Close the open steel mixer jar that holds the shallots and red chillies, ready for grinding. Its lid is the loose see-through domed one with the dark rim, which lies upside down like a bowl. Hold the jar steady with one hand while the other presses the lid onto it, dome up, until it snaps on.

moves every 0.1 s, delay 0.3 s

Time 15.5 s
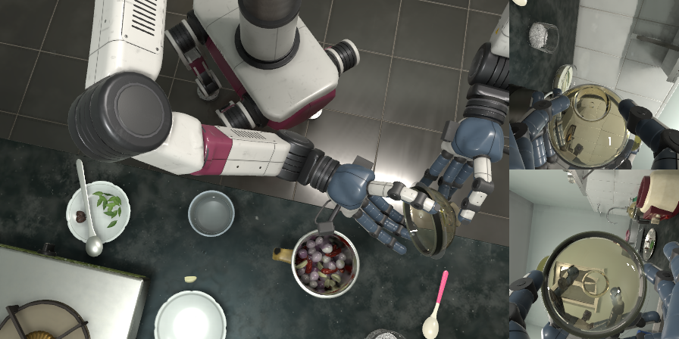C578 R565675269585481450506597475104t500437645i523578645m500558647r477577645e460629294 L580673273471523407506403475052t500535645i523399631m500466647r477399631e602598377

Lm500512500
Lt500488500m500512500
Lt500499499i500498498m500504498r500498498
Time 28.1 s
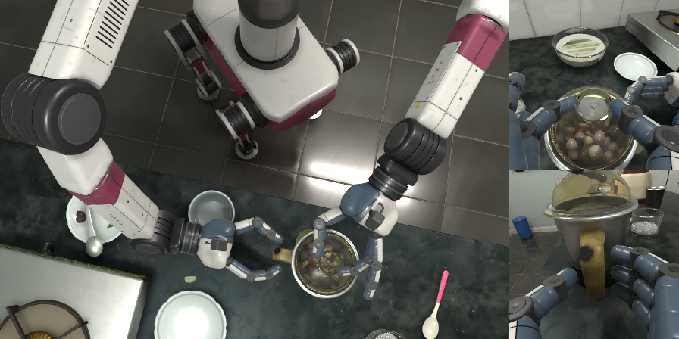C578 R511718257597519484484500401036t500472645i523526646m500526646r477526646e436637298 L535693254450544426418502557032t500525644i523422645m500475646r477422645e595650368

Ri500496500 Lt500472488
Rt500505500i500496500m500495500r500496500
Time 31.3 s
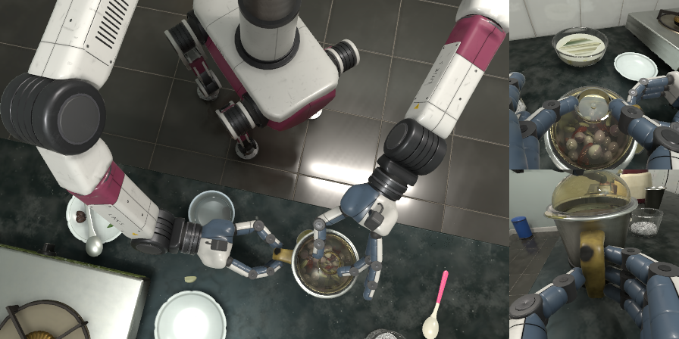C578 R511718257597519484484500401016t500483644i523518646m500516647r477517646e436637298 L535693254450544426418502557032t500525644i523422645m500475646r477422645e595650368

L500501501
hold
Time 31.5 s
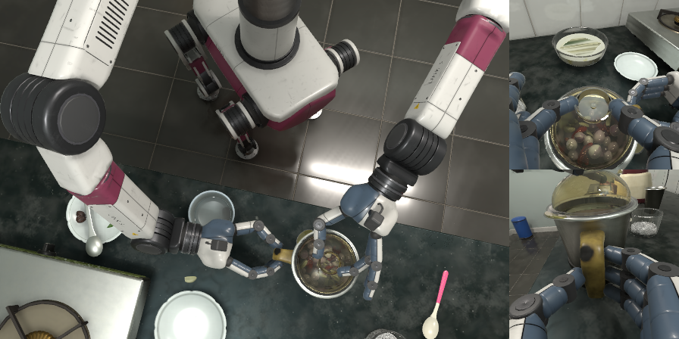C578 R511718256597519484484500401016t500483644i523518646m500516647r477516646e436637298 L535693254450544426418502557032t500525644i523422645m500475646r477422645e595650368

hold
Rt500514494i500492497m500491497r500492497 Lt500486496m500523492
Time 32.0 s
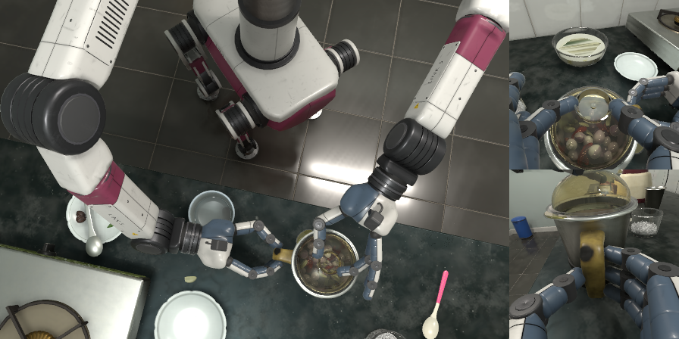C578 R511718257597519484484500401016t500483644i523518646m500517647r477517646e436637298 L534693254450544425418502557032t500525644i523422645m500475646r477422645e595650368

Rt500497499i500504500m500504500r500504500 L500501500t500503500m500496500
Rt500494500i500506500m500508500r500507500 Lt500505500i500493496m500494500r500493496
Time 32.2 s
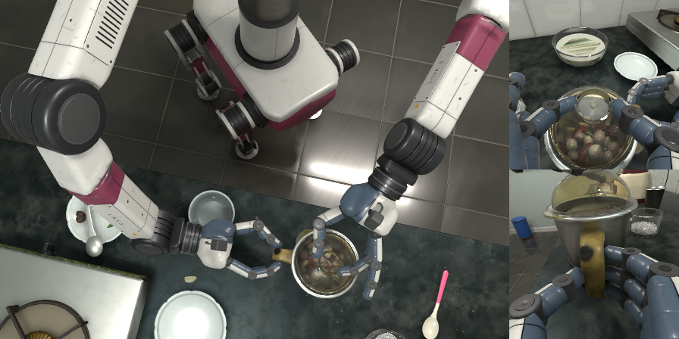C578 R511718256597519484484500401019t500481645i523519647m500518647r477518646e436637298 L535694254450544426418502557035t500527644i523422645m500474647r477422645e595650369

Rt500493500m500506500 Lt500506500i500486492r500486492
Rt500495500i500503500r500504500 Lt500507501i500483490m500497500r500486492
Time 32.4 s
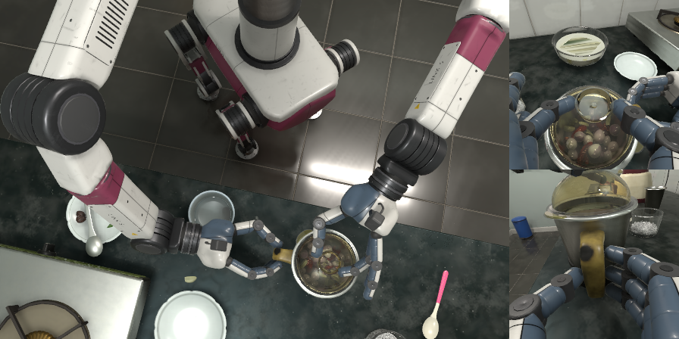C578 R511718257597519484484500401022t500480645i523520647m500519647r477519646e436637298 L535694254450544426418501557038t500528644i523422645m500473647r477422645e595650369

Rt500497500 Li500487491r500487491
Lt500501501i500488491r500488491
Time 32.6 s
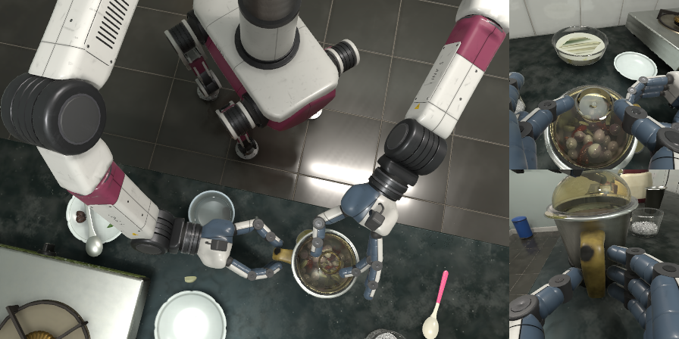C578 R511718257597519484484500401030t500476645i523524647m500524647r477523647e436637298 L535694254450544426418501557044t500531644i523417643m500469647r477417643e595650369

R498500500t500492500i500508500m500508500r500508500 L501497502t500508500i500491493m500491500r500490492
R494499501t500491500i500509500m500509500r500509500 L504493506r500493495
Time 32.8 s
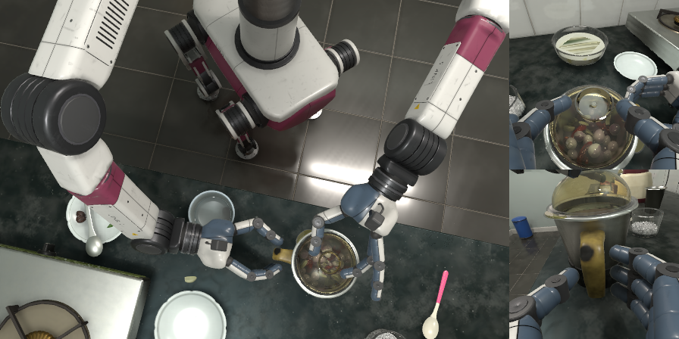C578 R511718257597519484484500401034t500474645i523525647m500525647r477525647e436637298 L535694254450544426418501557048t500534645i523407637m500468647r477408638e595650369

R487496503 L509486511r500496497
R478493504t500495500 L512479518i500499499
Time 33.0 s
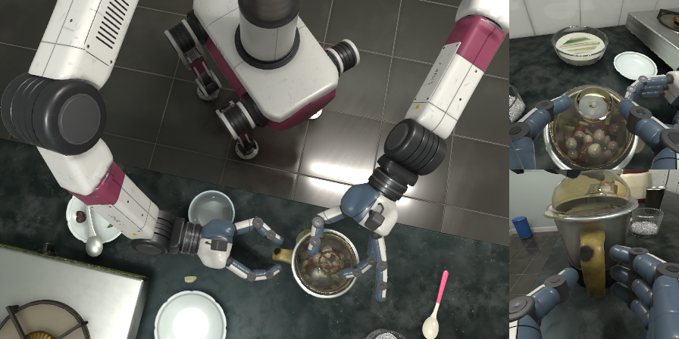C578 R511718257597519484484500401036t500473645i523526647m500526647r477526647e436637298 L535693254449544426418501557051t500535645i523401632m500467647r477402632e595650369

R470488505 L516475525e526441508
R465480506 L519475531
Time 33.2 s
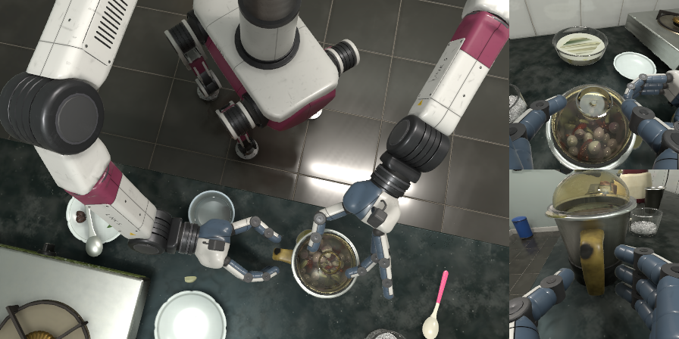C578 R508717257597519484484500401048t500467645i523532647m500533647r477532647e434636299 L536691256450544426418501557062t500541645i523398630m500461647r477398630e599645369

R467477507e468482516 L521477532500500500500
R474480505 L518482528
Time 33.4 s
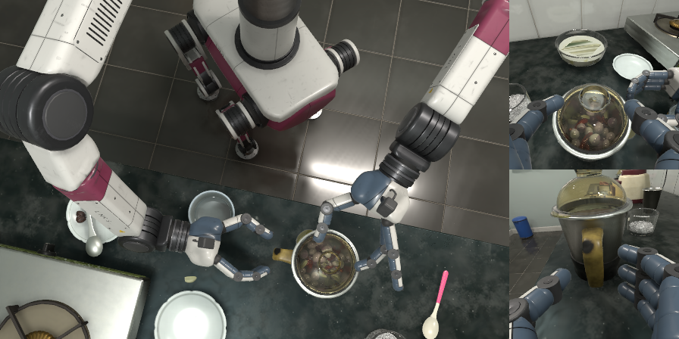C578 R502715258597519484484500401051t500465645i523534647m500534647r477534647e429633300 L540686261450544426418501557064t500542645i523398629m500460647r477398630e604634371

R483487503 L512489518
R493494501
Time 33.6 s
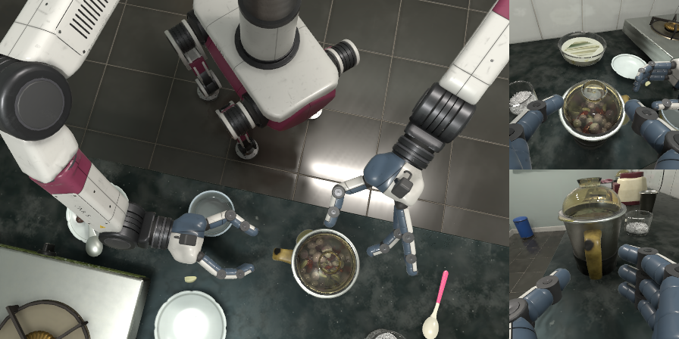C578 R495710259597519484484500401052t500465645i523534647m500534647r477534647e422629304 L544681268450543425417502556065t500542645i523397629m500460647r477398629e606616373

L500500502
hold
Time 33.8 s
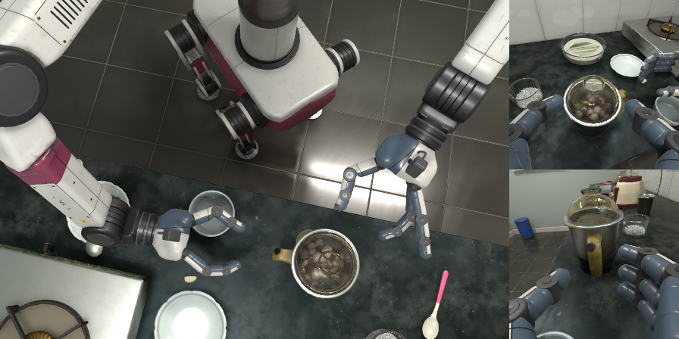C578 R491707260597519484484500401052t500465645i523534647m500534647r477534647e419627306 L547678272450543425417502556065t500542645i523397629m500460647r477398629e607610375

hold
hold
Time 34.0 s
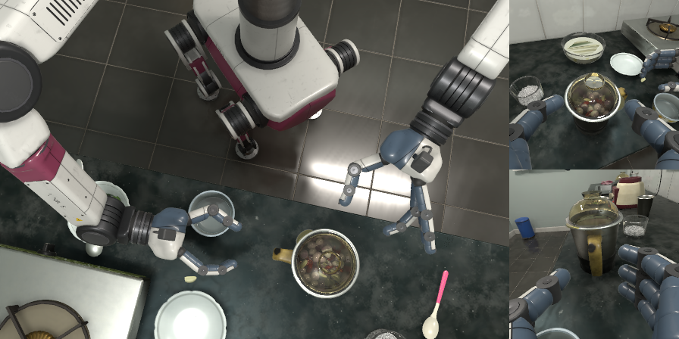C578 R490706260597519484484500401052t500465645i523534647m500534647r477534647e418627306 L547678273450544425417501556065t500542645i523397629m500460647r477398629e607610376

hold
hold
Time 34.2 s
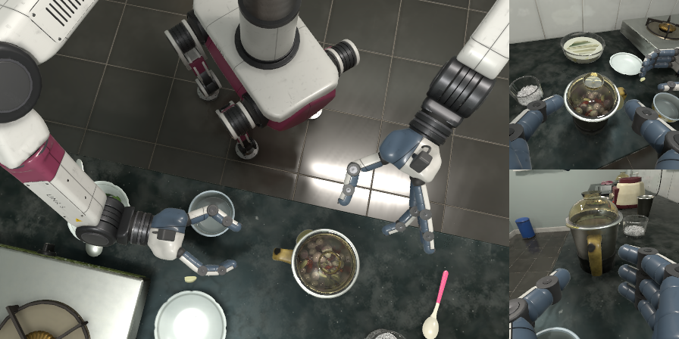C578 R490706260597519484484500401052t500465645i523534647m500534647r477534647e418627306 L547678273450544426418501557065t500542645i523397629m500460647r477398629e607610376

hold
hold
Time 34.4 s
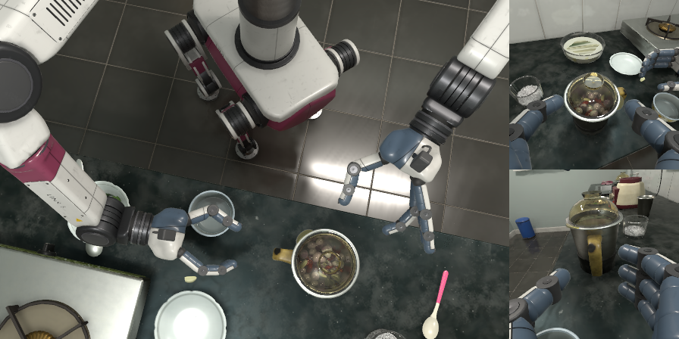C578 R490706260597519484484500401052t500465645i523534647m500534647r477534647e418627306 L547678273450544426418501557065t500542645i523397629m500460647r477398629e608610376

hold
hold
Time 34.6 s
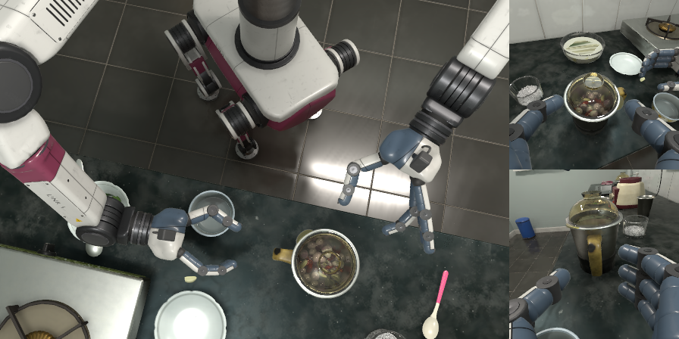C578 R490706260597519484484500401052t500465645i523534647m500534647r477534647e418627306 L547678273450544426418501557065t500542645i523397629m500460647r477398629e608610376

hold
hold
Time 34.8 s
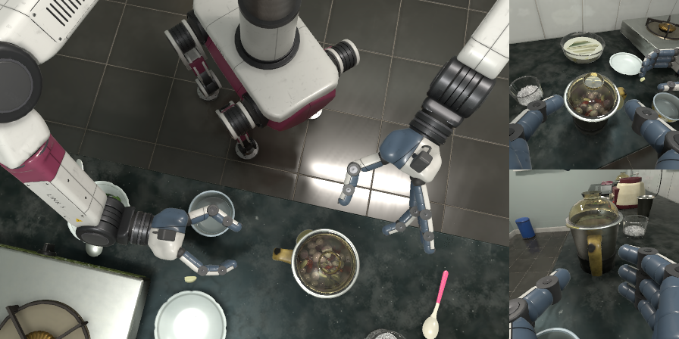C578 R490706260597519484484500401052t500465645i523534647m500534647r477534647e418627306 L547678273450544426418501557065t500542645i523397629m500460647r477398629e608610376

done
